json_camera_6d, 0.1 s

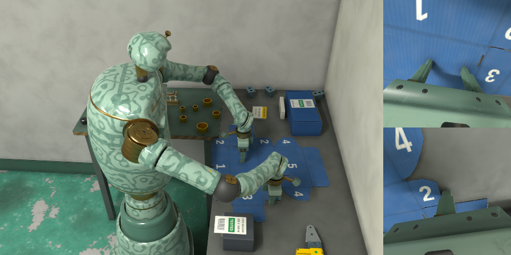R 324 300 1557, 5 79 61, -4 61 -79, 0. L 236 127 1784, 6 79 62, 8 -62 78, 70. Base. Camera 1222, -5 -79 -61
{"right": {"position": [0.324, 0.300, 1.557], "rotation": [0.998, -0.011, -0.062, -0.042, 0.612, -0.790], "gripper": 0.000}, "left": {"position": [0.236, 0.127, 1.784], "rotation": [-0.995, -0.005, 0.095, 0.078, -0.618, 0.782], "gripper": 0.070}, "base": [0.000, 0.000, 0.000]}

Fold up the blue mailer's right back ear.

{"right": {"position": [0.326, 0.296, 1.565], "rotation": [0.998, -0.013, -0.063, -0.041, 0.613, -0.789], "gripper": 0.000}, "left": {"position": [0.236, 0.133, 1.789], "rotation": [-0.996, -0.009, 0.094, 0.078, -0.632, 0.771], "gripper": 0.070}, "base": [0.000, 0.000, 0.000]}
